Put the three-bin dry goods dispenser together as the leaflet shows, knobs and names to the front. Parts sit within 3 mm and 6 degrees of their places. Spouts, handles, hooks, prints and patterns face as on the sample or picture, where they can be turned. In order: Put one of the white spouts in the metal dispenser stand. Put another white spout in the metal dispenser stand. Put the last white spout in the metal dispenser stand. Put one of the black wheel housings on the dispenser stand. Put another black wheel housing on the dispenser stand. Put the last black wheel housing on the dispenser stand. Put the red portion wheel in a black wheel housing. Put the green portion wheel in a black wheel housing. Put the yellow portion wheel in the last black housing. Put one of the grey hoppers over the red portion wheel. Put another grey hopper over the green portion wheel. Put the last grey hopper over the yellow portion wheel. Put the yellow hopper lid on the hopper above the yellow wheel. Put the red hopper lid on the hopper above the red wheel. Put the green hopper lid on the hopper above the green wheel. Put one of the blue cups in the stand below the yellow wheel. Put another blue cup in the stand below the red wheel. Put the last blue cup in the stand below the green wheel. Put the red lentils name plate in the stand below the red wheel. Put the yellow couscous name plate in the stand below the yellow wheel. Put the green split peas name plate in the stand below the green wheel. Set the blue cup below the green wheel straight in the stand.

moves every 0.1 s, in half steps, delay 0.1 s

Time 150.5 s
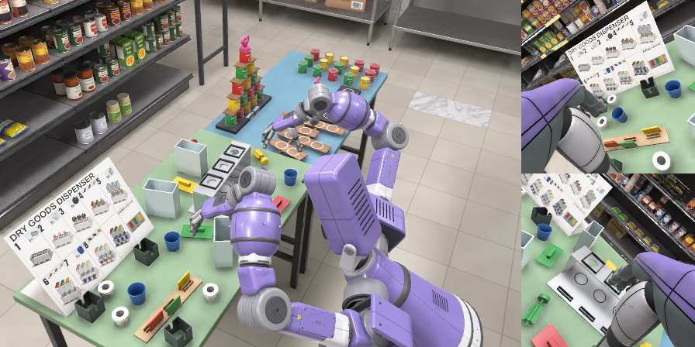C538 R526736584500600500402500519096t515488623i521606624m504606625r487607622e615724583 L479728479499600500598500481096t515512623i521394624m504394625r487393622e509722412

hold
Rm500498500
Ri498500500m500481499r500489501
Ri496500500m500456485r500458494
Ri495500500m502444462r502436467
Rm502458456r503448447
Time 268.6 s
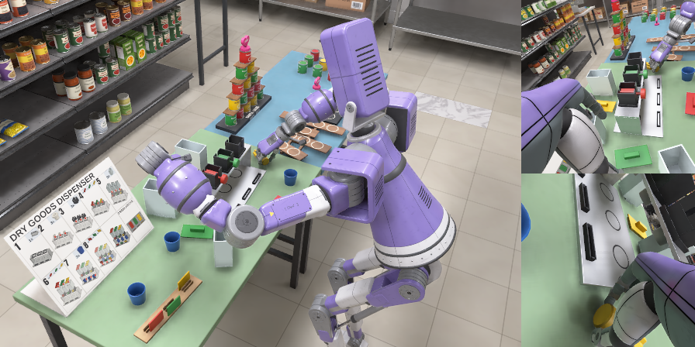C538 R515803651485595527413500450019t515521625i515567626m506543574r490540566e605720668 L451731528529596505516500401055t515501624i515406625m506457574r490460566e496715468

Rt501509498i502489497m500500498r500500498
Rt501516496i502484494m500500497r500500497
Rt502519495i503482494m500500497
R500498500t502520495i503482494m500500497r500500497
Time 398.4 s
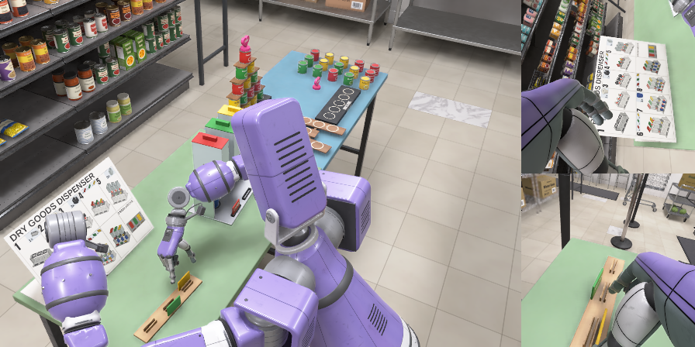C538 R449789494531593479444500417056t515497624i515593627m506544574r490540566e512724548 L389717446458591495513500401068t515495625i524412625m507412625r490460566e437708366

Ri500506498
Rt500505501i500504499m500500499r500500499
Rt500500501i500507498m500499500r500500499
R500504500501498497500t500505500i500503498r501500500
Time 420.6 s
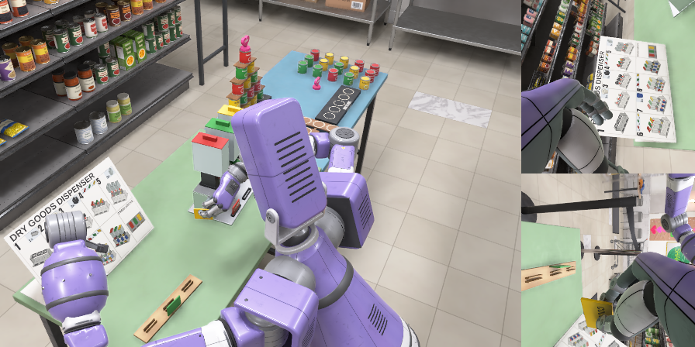C538 R469747521425565508487497401000t515536624i524551625m506551625r490542556e578713557 L389717446458591495513501401068t515495625i524412625m507412625r490460566e437708366

R561500591499546498500
R559504591499546498500e582468454
R557508592499548498500e572478453
R552512592499548498500
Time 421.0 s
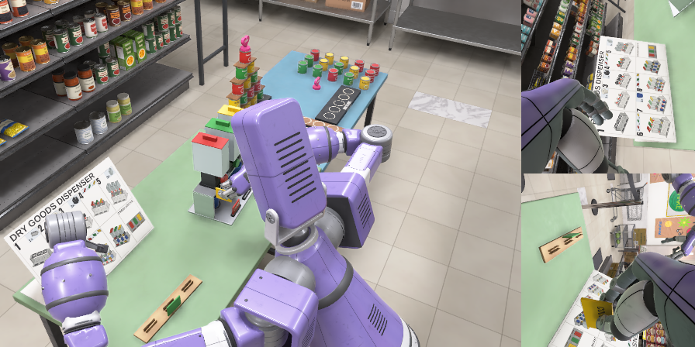C538 R483748543433566533453496412000t515536624i524551625m506551625r490542556e598706547 L389717446458591495513500401068t515495625i524412625m507412625r490460566e437708366

R549518594499548498500
R547524598496550498500
R539528598497548499500
R536532596499546498500e500470496
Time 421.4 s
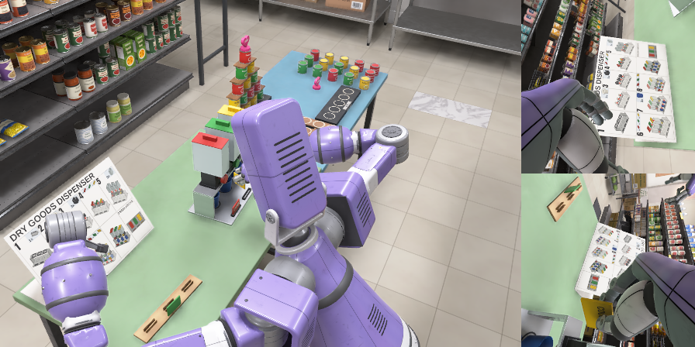C538 R494754568453568556421495439000t515536624i524551625m506551625r490542556e604699541 L389716446458591495513500401068t515495625i524412625m507412625r490460566e437708366

R530532587499542498500e497498502
R524532581500540500500e499530506
R523536582500540500500 Le502496499
R522542592498544501500
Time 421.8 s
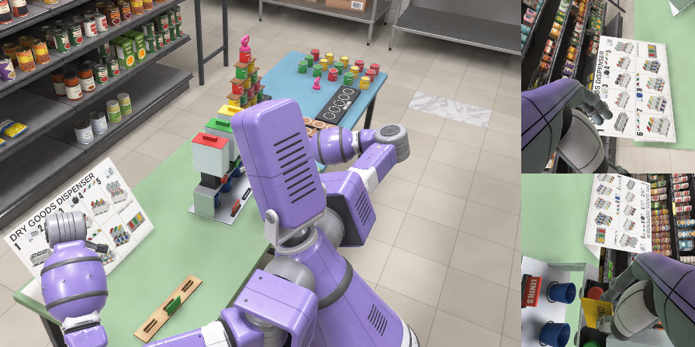C538 R501762587472569567406495466000t515536624i524551625m506551625r490542556e603703542 L389716446458591495513500401068t515495625i524412625m507412625r490460566e437708366

R521550598498548501500
R518552597498548501500
R516554598498548501500
R514558599499550498500
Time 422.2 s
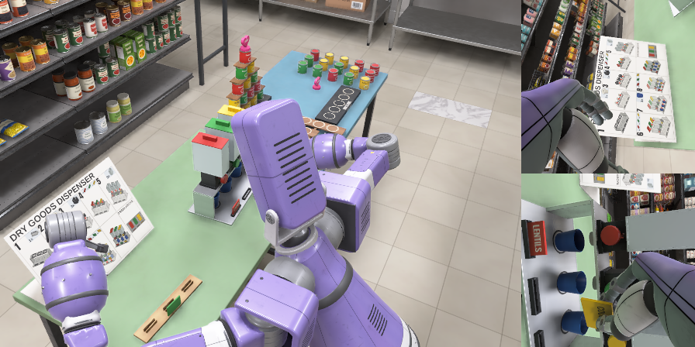C538 R506774609497570571400494502000t515536624i524551625m506551625r490542556e597713548 L389717446458591495513500401068t515495625i524412625m507412625r490460566e437708366

R510556588500548500500
R505552572500542500500
R498548550500534500500
R490552530500528500500
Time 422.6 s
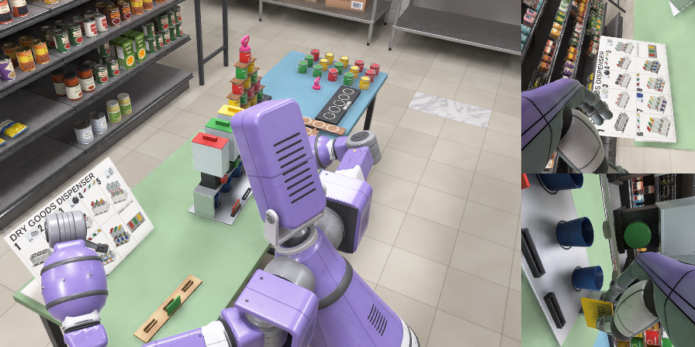C538 R508784622516571569404494528000t515536624i524551625m506551625r490542556e583715555 L389717446458591495513500401068t515495625i524412625m507412625r490460566e437708366

R485546514501522502500
R487536506501514502500e456502516
R491522501500506500500e472500508
R496506500
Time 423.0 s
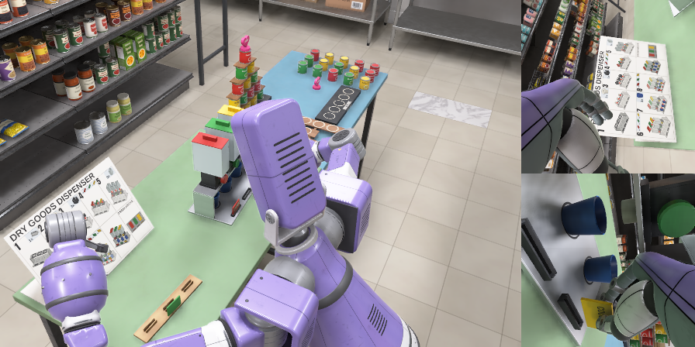C538 R505792624523571567408493539000t515536624i524551625m506551625r490542556e574716558 L389716446458591495513500401068t515495625i524412625m507412625r490460566e437707366

hold
R500500500
hold
R500504500501496497500
R500510500497488492500
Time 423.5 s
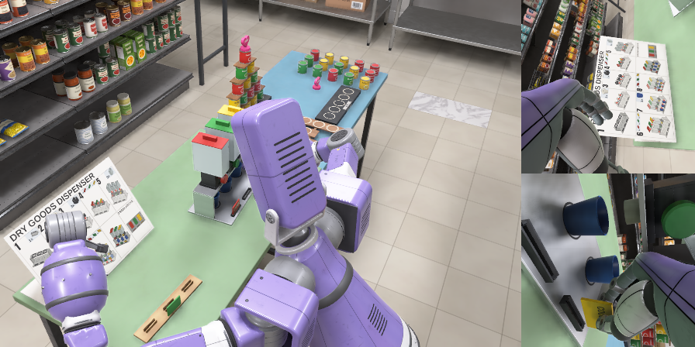C538 R505793624522570568407494537000t515536624i524551625m506551625r490542556e573717558 L389717446458591495513500401068t515495625i524412625m507412625r490460566e437707366

R500514500496486490500
R498514501
R499512503
R501508506
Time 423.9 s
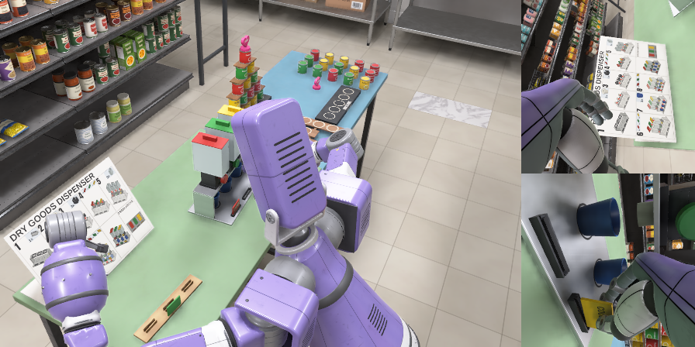C538 R505796624521570568405498532000t515536624i524551625m506551625r490542556e572717559 L389717446458591495513500401068t515495625i524412625m507412625r490460566e437707366

R504506507503500498500
R501508502511500495500
R497510495515500493500
R497512492515500493500
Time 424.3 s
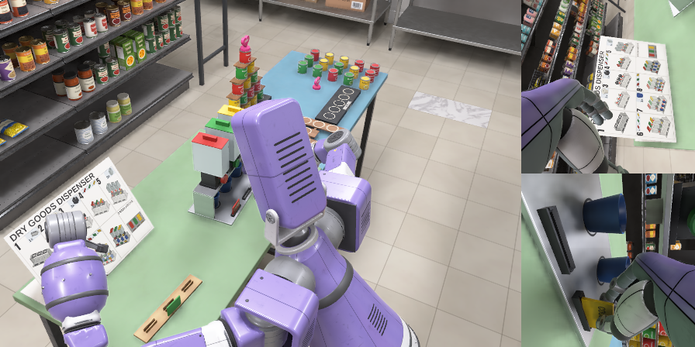C538 R505798624523565572405499532000t515536624i524551625m506551625r490542556e571718559 L389717446458591495513500401068t515495625i524412625m507412625r490460566e437707366

R499508494510500496500
hold
R499500498502500499500t502511497i499496499r500501499
hold
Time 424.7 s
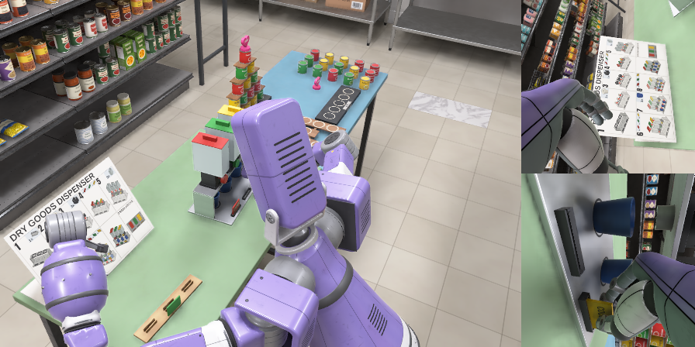C538 R505798624525561575405499532000t515537624i524552626m506551625r490542556e569719559 L389717446458591495513500401068t515495625i524412625m507412625r490460566e437707366

hold
R500502500t501506498i499497499m500496498
Rt500501500i500500499m500499500r500499501
R500502500t500499500i500501500m500501500
Rt500499500i500502500m500502500
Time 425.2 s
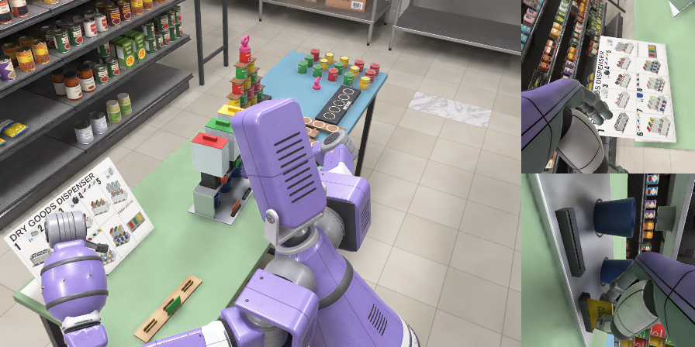C538 R505798624525561575405499532002t515535625i524553626m507551626r490542556e569719559 L389717446458591495513500401068t515495625i524412625m507412625r490460566e437707366

Rt500498499i500503500m500503499
Rt500497500i500503500m500503500
R500490500t500492500i500511500m500511500r500499503
R502478499t500489500i500513500m500514500r500499505
